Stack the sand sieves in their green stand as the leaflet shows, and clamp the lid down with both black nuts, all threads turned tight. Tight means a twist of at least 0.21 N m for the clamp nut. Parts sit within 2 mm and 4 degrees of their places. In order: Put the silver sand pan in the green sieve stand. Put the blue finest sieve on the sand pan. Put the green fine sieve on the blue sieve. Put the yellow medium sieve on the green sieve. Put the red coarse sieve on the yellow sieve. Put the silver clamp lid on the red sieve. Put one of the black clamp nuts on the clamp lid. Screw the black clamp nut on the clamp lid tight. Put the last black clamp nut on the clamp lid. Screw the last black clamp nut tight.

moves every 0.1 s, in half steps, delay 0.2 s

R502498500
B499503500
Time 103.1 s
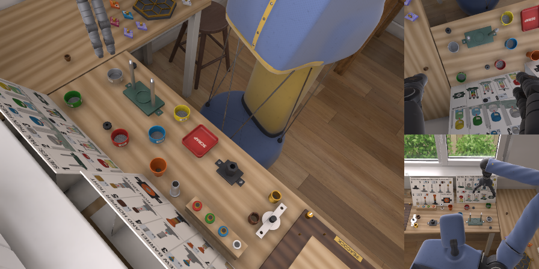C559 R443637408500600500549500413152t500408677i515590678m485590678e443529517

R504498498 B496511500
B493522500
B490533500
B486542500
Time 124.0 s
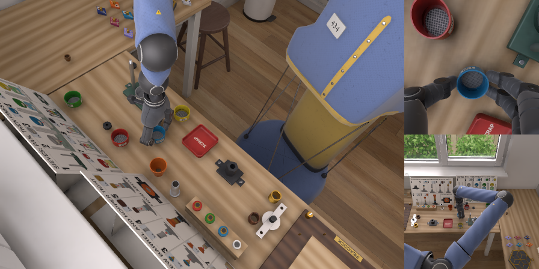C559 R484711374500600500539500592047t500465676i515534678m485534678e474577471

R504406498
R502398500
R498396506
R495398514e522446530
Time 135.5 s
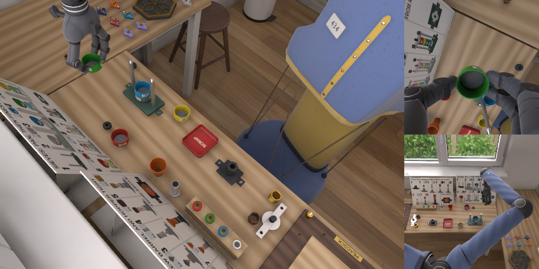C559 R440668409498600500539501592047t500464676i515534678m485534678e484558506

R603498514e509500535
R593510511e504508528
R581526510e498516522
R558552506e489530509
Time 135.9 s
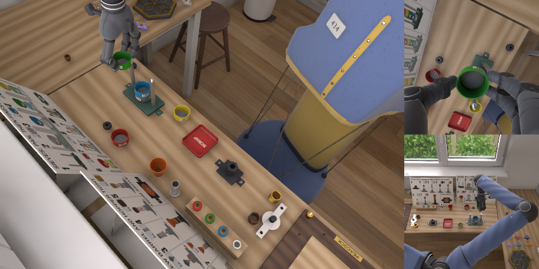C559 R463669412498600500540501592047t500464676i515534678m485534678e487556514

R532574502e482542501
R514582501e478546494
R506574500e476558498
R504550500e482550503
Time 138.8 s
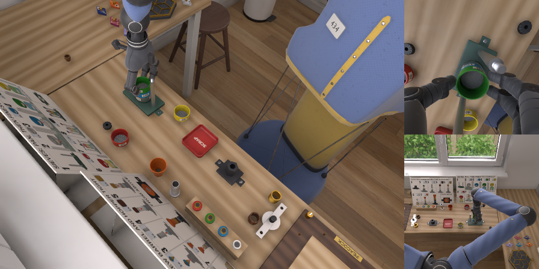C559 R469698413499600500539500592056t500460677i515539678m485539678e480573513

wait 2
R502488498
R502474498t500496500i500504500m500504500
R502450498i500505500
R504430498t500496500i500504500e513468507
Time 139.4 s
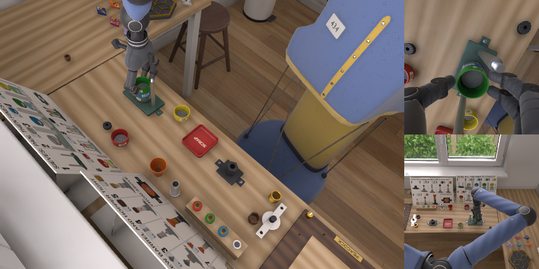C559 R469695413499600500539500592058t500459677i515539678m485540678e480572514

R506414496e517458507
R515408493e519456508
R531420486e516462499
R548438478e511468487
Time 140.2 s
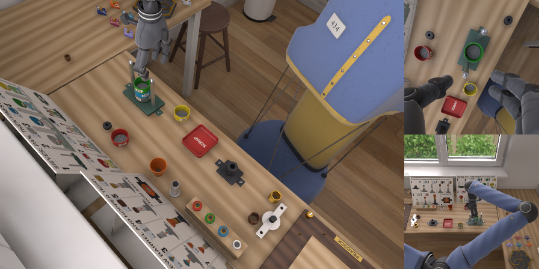C559 R487671405499600500540500592065t500455677i515543678m485543678e486556510

R573550468e480522452
R562566473e475536454
R548580480e473548460
R533586487e473554466
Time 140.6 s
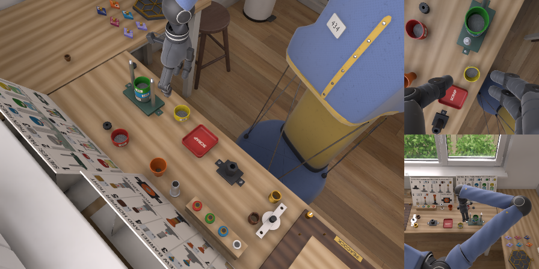C559 R500681399499600501539500592065t500455677i515543678m485543678e481559498

R523582494e476554474
R512570497e481550484
R506548498e487538493
R504528500e492524499
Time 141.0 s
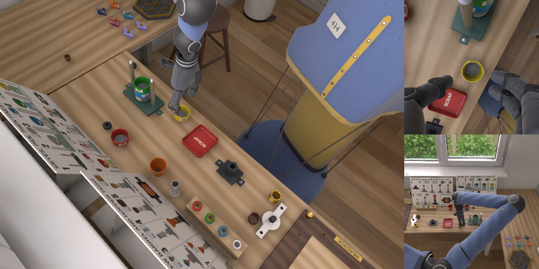C559 R505701397500600501539499592065t500455677i515543678m485543678e476570490

R504510498
hold
hold
R502498500
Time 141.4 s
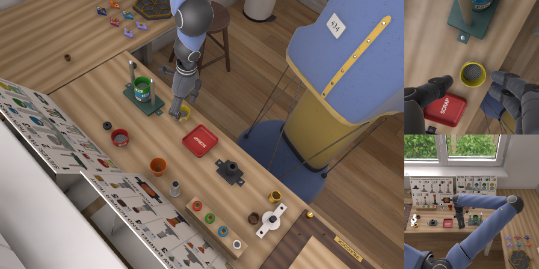C559 R505704397499600500539500592065t500455677i515543678m485543678e475572489

hold
hold
R500504500t500502500i500499500m500498500
R498514502t500506499i500496499m500495499
R498528502t500502500i500498500m500498500
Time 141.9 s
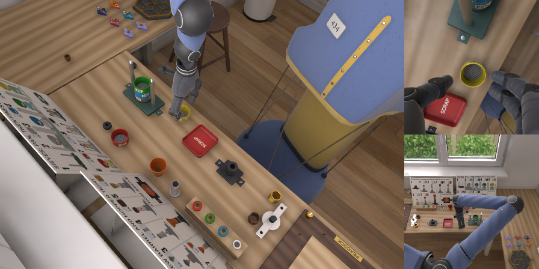C559 R505704397499600500539500592065t500455677i515543678m485543678e475573490

R498536502t500506499i500494499m500495499
R500532500t500499500i500500501m500501500
R502520500
R502508500
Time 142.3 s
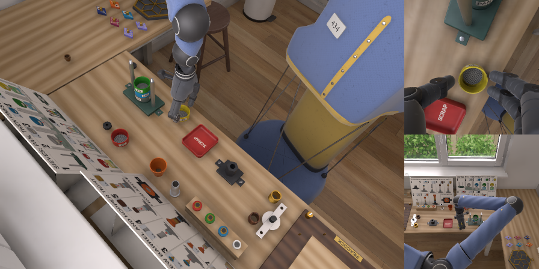C559 R504711398500600500539500592057t500460676i515539677m485539678e474578489

Ri500501500
hold
Rt500504501i500495500m500496501
hold
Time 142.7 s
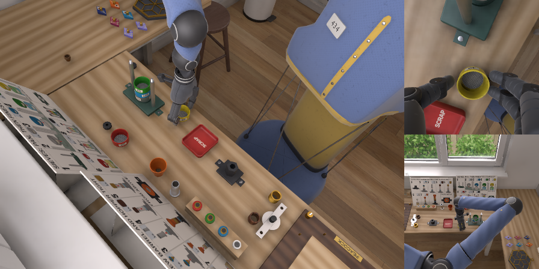C559 R504713398499600500539500592060t500458676i515541678m485541678e473579489

Rt500504500i500495500m500495500
Rt500505500i500495500m500494500
Rt500506500i500495500m500494500
Rt500501500i500495500m500499500
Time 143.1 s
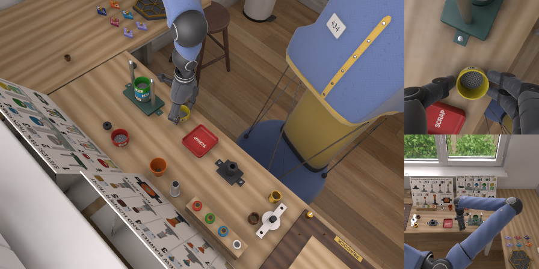C559 R504713398499600500539500592050t500463677i515535678m485536678e473579489

Rt500503499i500498499m500497499
Rt500508498i500495498m500494498
Rt500513497i500492498m500491498
Rt500513497i500491498m500491498
Rt500513497m500490498
Ri500491498
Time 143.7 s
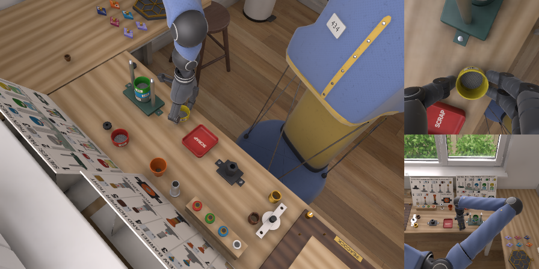C559 R504713398499600500539500592047t500464677i515534678m485535678e473579489

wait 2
R504486498
R504472498
R502450500e511468515
R500428500e517454519
R502410498e520446522
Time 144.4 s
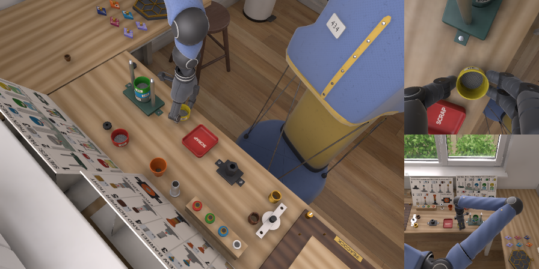C559 R504709398500600500540500592047t500464677i515534678m485535678e475575490

R502402498e522446526
R498398500e524446530
R492400503e525450534
R473406510e525458542
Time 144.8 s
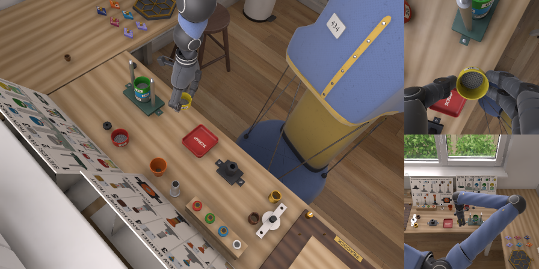C559 R504686398499600500539501592047t500464677i515534678m485535678e480562496

R454416519e524468550
R438436527e522476552
R423458534e528466546
R415478538e523474540
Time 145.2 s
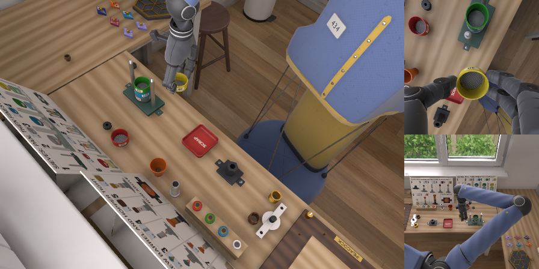C559 R496670401499600500539501592047t500464677i515534678m485535678e486554506

R415490538e511498537
R423502536e502514530
R435512531
R461532517
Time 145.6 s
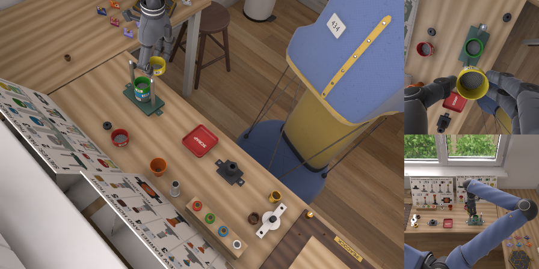C559 R477666410500600500539500592047t500464677i515534678m485535678e489551514

R483556507
R498570502e474554498
R502568500
R502552502
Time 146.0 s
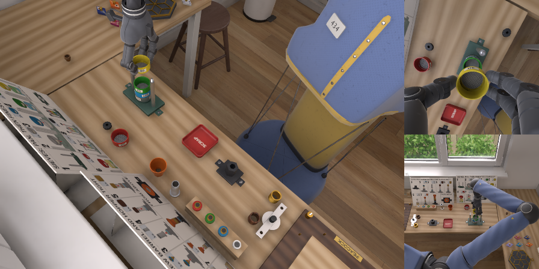C559 R469676413500600500539500592047t500464677i515534678m485535678e485559515

R504530500
R504512498
R504500498
hold
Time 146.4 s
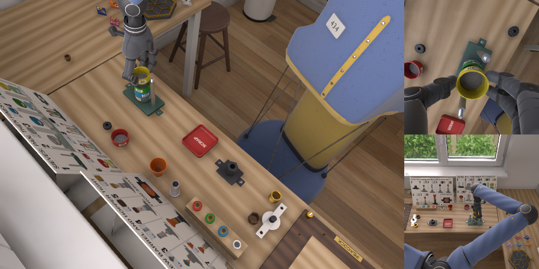C559 R469686413500600500539500592047t500464677i515534678m485535678e483564514

hold
R502504500
R502512500
R502516500
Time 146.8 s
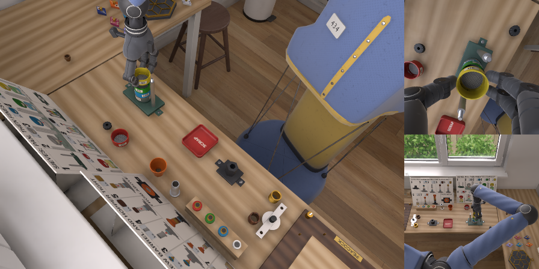C559 R469686413499600500539500592047t500464677i515534678m485535678e483565514

R502514500
R502512500
R502510498
R502504498
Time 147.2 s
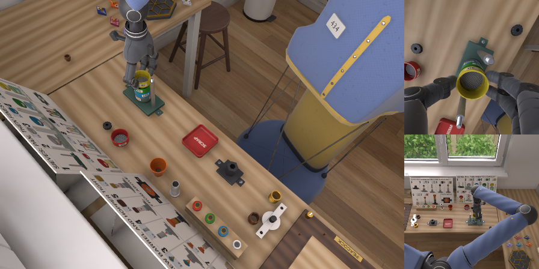C559 R469690413500600500539500592047t500464677i515534678m485535678e482567514

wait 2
Rt500509498i500493499m500492499
Rt500503500i500498500m500497500
Rt500499500i500501500m500501500
Rt500498500i500502500m500502500
Rt500497500i500503500m500503500
Rt500497500i500504500m500504500
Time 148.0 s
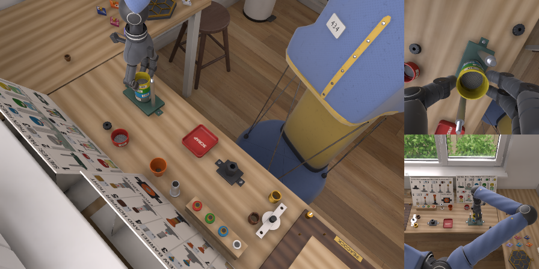C559 R469691413499600500539500592052t500462677i515536678m485537678e482567514

Rt500497500i500503500m500503500
hold
Ri500501500
Ri500501500
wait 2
R502486500
R502468500t500496500i500504500m500504500e508484505
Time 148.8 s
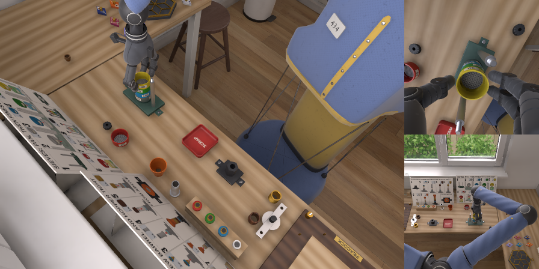C559 R469691413499600500539500592058t500459677i515539678m485540678e482567514

R502442496e514468505
R501422490i500504500
R494418469
R488428447
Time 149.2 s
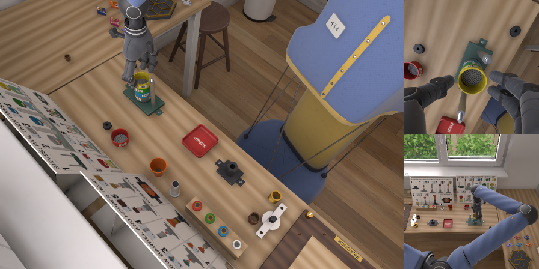C559 R469680413499600500539501592064t500456677i515542678m485543678e485561515

R480454422
R473482406e487486405
R472506400e484498396
R474520400e482514400
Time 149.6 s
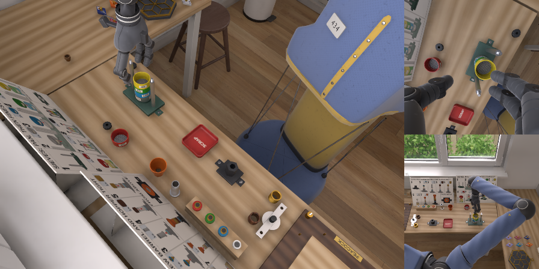C559 R464670397500600500539500592065t500455677i515543678m485543678e484555499

R475540408e479528406
R478558420
R483576434
R488588451
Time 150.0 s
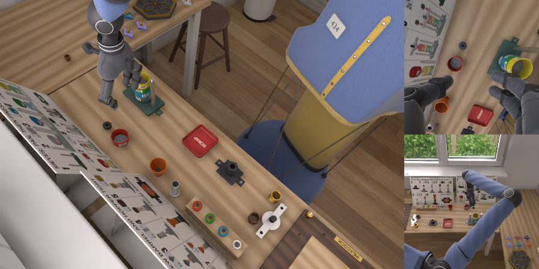C559 R459677379500600501540499592065t500455677i515543678m485543678e480559477

R492590469
R497582486e484552475
R500560496
R502536500
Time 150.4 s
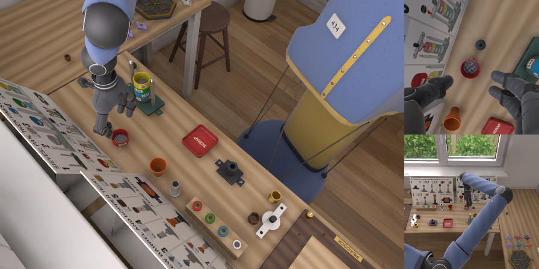C559 R455698369500600501539499592065t500455677i515543678m485543678e476571467

R504516500
hold
hold
R502496500
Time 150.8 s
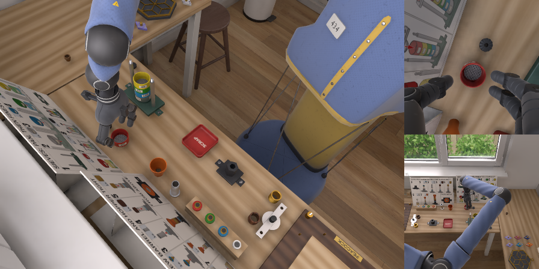C559 R456703368500600500539500592065t500455677i515543678m485543678e475574466

R502498500t500501500m500499500
R500504502t500504499i500497499m500497499
R500514502t500502500i500498500m500498500
R500528502t500505500i500496500m500496500
R502536500t500500501i500499500m500499500
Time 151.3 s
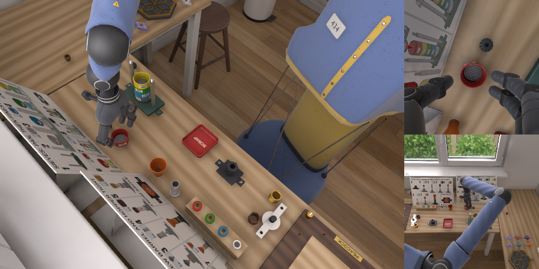C559 R455705369500600500539500592061t500458676i515542678m485542678e475575467

R502532500t500499500
R502520500t500498500i500501500
hold
hold
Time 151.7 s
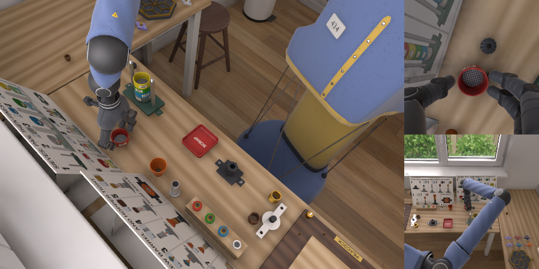C559 R455712369500600500539500592060t500458677i515540678m485540678e473579466

R502498500t500504500i500496500m500496500
Rt500505500m500495500
Rt500505500i500495500
Rt500505500i500495500m500495500
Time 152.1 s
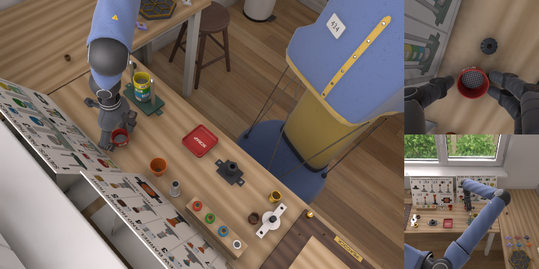C559 R455712369500600500539500592056t500460677i515538678m485538678e473580466

Rt500505500i500496500m500495500
Rt500502500i500495500m500499500
Rt500502499i500499500m500499500
Rt500507498i500496499m500495499
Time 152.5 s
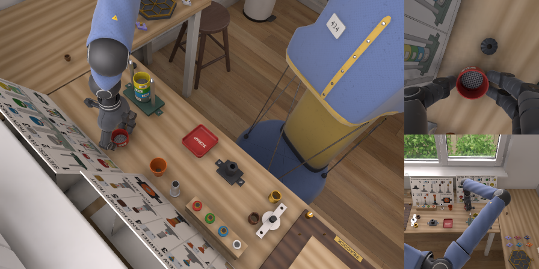C559 R455712369500600500539500592049t500463677i515534678m485535678e473580466

Rt500512497i500493498m500491498
Rt500513497i500491498m500490498
Rm500490498
Ri500491498
hold
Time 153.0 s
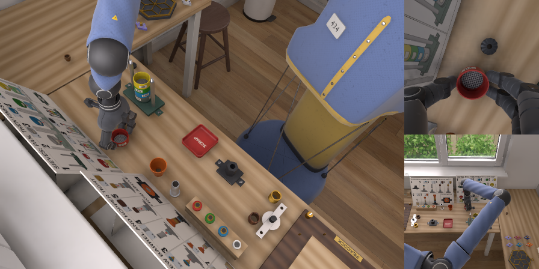C559 R455712369500600500539500592047t500465676i515534678m485535678e473580466

hold
R502484498
R502466498
R504440500e510466505
R504418502
R505402508
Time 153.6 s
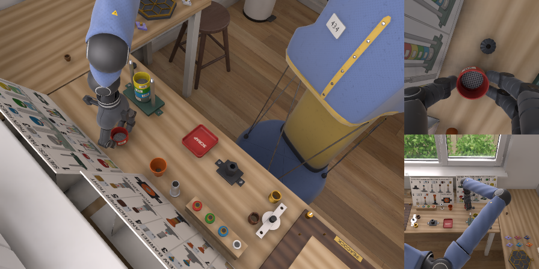C559 R455706369500600500539500592047t500465676i515534678m485535678e475575467

R509396517
R512398531e519444540
R517404545
R523416564
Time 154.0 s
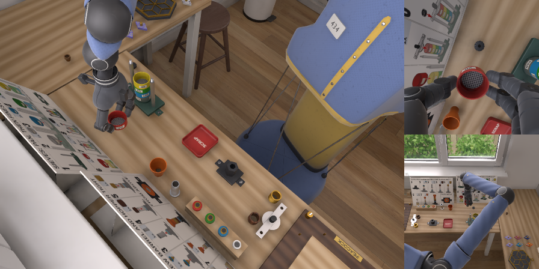C559 R457682375499600500539501592047t500465676i515534678m485534678e479562475

R526434578
R529454591
R533472597e517490596
R534490599e517500596
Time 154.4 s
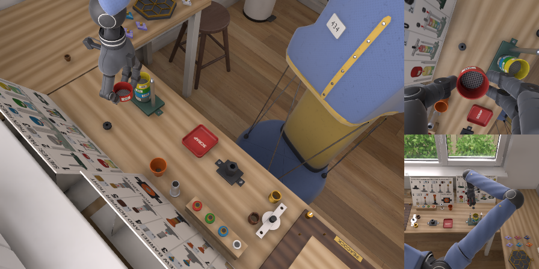C559 R462670390499600499539501592047t500465676i515534678m485534678e483555494

R535508595e513514589
R526534574e503528566
R518552550e495536540
R510548525e491530517
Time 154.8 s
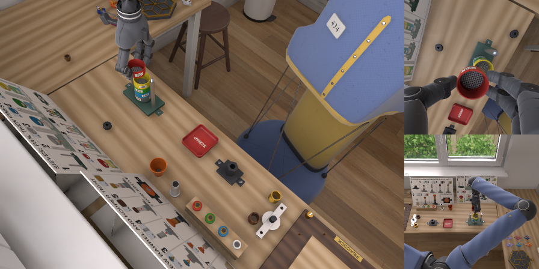C559 R469674411499600500539501592047t500465676i515534678m485534678e486557513

R505532508
R504514500
hold
hold
